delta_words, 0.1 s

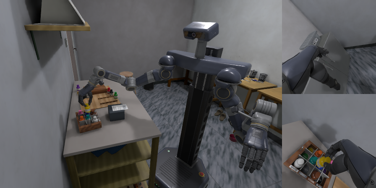R -356 531 909, 0 100 0, -82 0 -57, 13, tips 15 31 124, 24 59 125, 7 60 125, -10 43 56, -22 42 51. L 443 508 453, -12 98 -16, 58 20 79, 96, tips 15 12 123, 21 -106 124, 4 -106 125, -13 -107 122, -28 -104 102. Base. Camera 680, 1 44 90, 100 -3 0

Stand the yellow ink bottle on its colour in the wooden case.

R left 9 down 3 near 50 cw 4 close 13t501518494i498492498m499489495r500500500l500500500 L right 0 B500500500
